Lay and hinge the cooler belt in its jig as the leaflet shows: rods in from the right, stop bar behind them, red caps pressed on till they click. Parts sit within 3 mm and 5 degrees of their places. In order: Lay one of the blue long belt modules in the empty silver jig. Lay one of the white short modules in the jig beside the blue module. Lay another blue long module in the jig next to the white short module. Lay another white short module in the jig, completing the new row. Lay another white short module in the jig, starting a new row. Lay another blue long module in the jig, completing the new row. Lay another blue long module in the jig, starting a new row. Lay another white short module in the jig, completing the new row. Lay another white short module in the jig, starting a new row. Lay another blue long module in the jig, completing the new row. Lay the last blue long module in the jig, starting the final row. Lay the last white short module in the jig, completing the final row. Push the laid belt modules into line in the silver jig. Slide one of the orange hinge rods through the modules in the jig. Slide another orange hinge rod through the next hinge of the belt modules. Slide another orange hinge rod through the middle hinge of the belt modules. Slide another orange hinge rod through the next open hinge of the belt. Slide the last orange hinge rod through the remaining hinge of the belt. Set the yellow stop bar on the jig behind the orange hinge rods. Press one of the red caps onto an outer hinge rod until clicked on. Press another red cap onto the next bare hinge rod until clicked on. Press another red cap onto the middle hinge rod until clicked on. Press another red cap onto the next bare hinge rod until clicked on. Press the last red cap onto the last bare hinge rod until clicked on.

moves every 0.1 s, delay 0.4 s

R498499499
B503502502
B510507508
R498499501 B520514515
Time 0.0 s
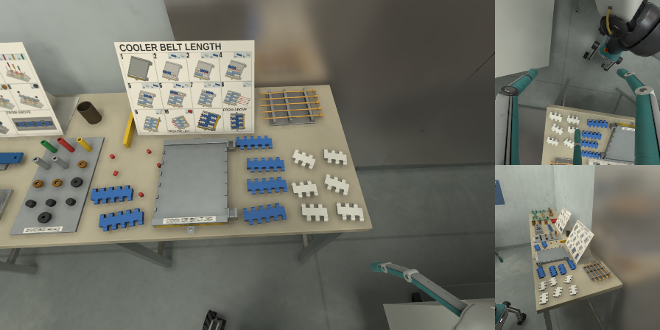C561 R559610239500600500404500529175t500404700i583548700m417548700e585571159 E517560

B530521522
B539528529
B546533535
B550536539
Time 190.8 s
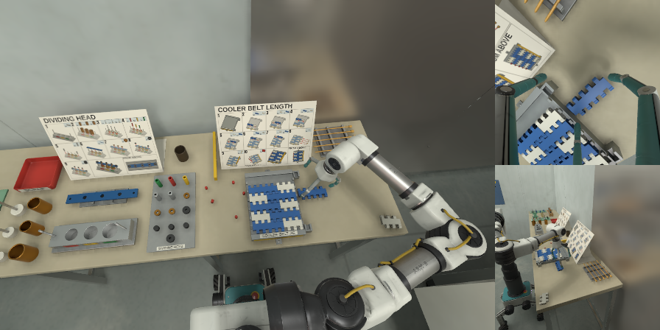C560 R569735362493598518532519407142t500423700i567539700m433539700e634664284 E494560

R498517498
R498519499500501500500
R499518499
R499514499
R499508499
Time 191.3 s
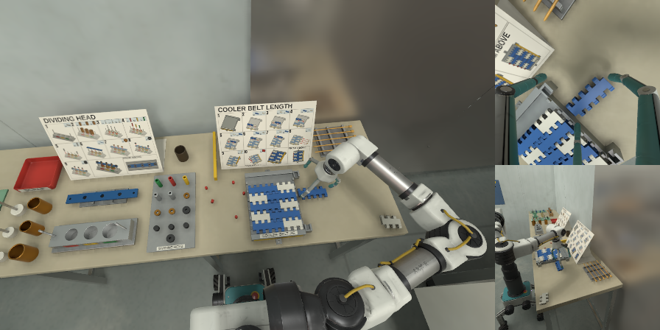C560 R569738361493598518532519407142t500423700i567539700m433539700e634664284 E494560

hold
hold
Rt500502500i498499500m502499500
Rt500504500i496498500m503498500
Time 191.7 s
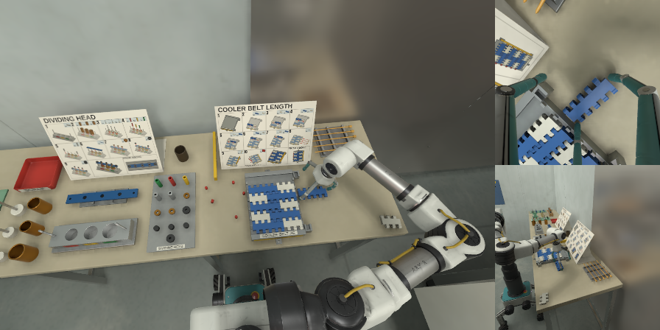C561 R569744361493598518532519407142t500423700i567539700m433539700e634665284 E494560

Ri496498500m503498500
Rt500504500i496497500m504498500
Rt500504500i496498500m504498500
Rt500504500i497498500m504498500
Rt500502500i496498501
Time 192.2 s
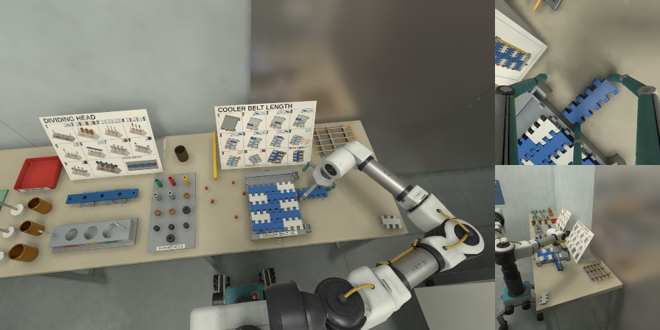C560 R569744361493598518532519407137t500425700i564537700m435537700e634665284 E494560

Rt500505500i491495501m509495501
Ri490495501
Rt500506501i489495501m511495501
Rt500497500i499502500m502501500
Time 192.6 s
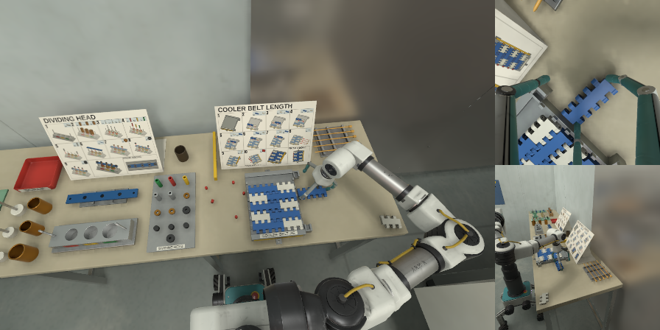C560 R569744361493598518532519407129t500430700i562535699m437536700e634665284 E494560

Rm503502500
Ri498503499
Ri497502500m504501500
Ri496501500
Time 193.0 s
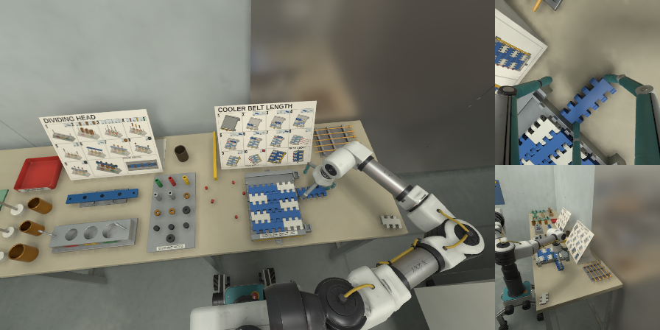C561 R569744361493598518532519407123t500435700i561532700m438533700e634665284 E494560

Rm504500500
Ri495499500m505499500
hold
R500498499i494499500
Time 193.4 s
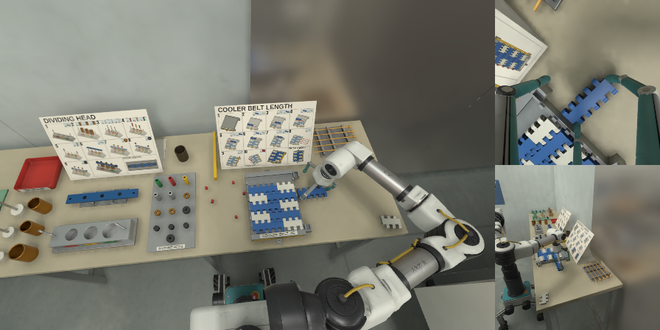C561 R569744361493598518532519407129t500431700i562536699m438536699e634665284 E494560

R501497497i494498501m505499500
R503497495m506499500
R506496493i493498501
R509497491
R511498490m507498501
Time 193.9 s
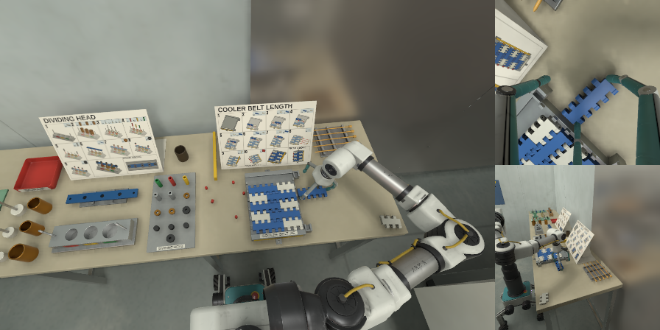C561 R569744361493598518532519407129t500431700i562536699m438536699e634665284 E494560

R510500489i492498501
R508501491
R505501494t500495500i497500501m503501501
Rt500494500i498502501m502502501
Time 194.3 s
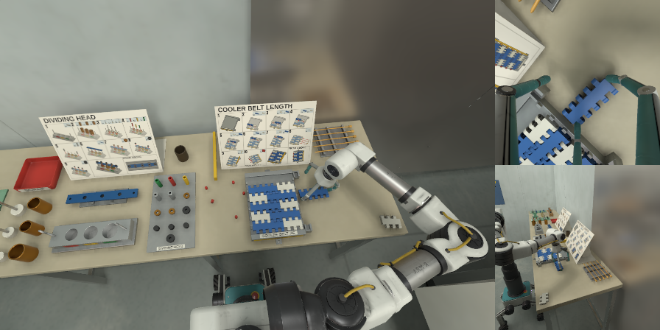C561 R572744360493598518532519407128t500431700i562535699m438536699e636664280 E494560

R500499498i499502501m501502501
Ri499502501m501501501
Rt500497500i502502501m499502501
Ri503502500m498502501
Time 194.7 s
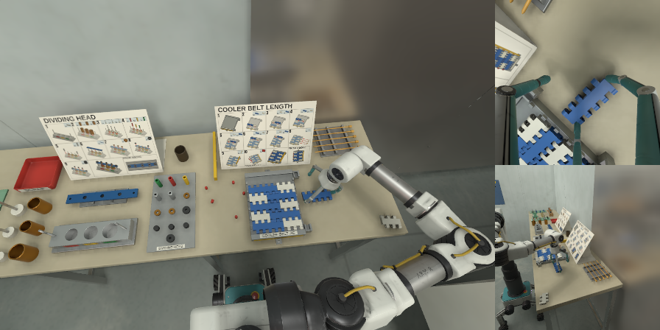C560 R574744357493598518532519407131t500428700i562536700m438536699e637663278 E494560

Ri504501499m497501500
Rm497500499
Ri502500499
hold
hold
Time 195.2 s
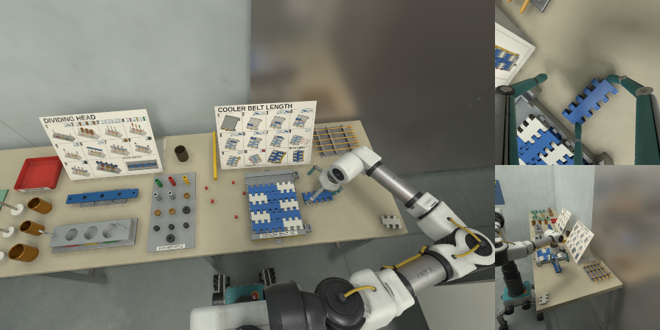C560 R574744357493598518532519407139t500423700i564539701m436539701e637663277 E494560

R499495499
R499491499
R499489499
R499489498500498499500
R499488498500493499500
R499487497499486497500
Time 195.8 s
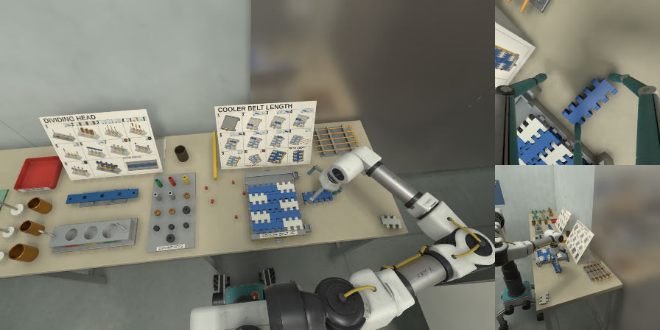C560 R574744357493598518532519407142t500423700i567539699m433539700e637663277 E494560

R499488495498476496500
R499490493498466494500t500497500i503501500m497501500
R498492492497458493500t500493500i506503500m494503500
R498493491497454493500
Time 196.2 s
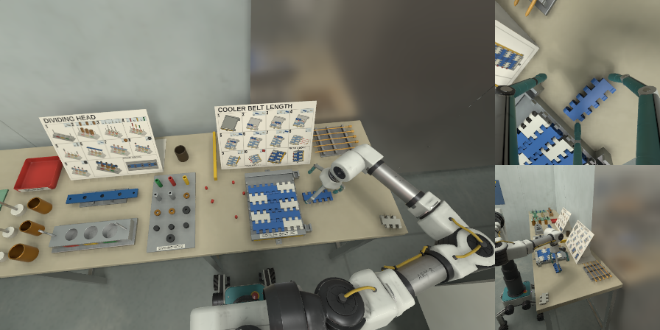C560 R574740357493598517536519408142t500423700i567539699m433539700e637662277 E494560

R499494490497453494500
R499494490497452495500
R499494490496452496500
R498494491496451496500e499498504
